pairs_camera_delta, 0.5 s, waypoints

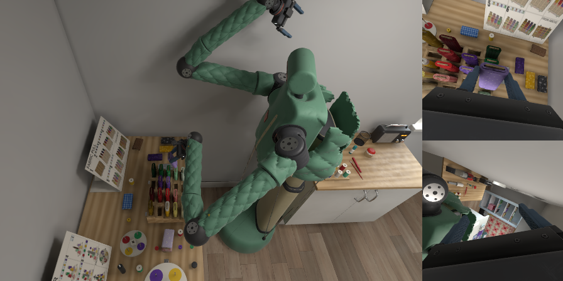R 407 -568 1196, 78 27 57, 42 -89 -16, 110. L -235 98 1464, -69 50 52, -7 -76 64, 55. Base. Camera 1462, 10 -64 -76

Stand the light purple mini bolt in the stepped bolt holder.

R: position x=+0 y=+0 z=+0 | L: position x=+35 y=+103 z=-11 rotation rx=-1.6 ry=-16.8 rz=+13.5 grip=-10 | base forward=+0 left=+0 turn_left=+0.0
